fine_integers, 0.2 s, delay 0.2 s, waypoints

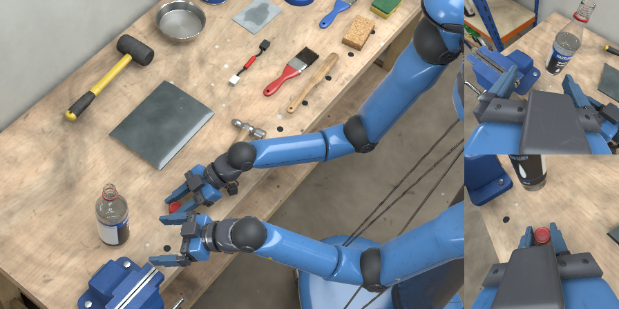R 669 -91 903, 76 26 -59, 33 -94 1, 34. L 713 69 1047, 83 -25 -51, -29 -96 0, 94. Camera 766 841 2655, -13 -52 -84, -99 12 8
66857,-9108,90280,-26425,-4564,-13366,3438,71322,6912,104737,25845,-3803,14750,9400

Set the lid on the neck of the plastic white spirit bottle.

67262,-8957,94716,-26432,-4559,-13362,38,71338,6913,104722,25989,-3750,14557,9400
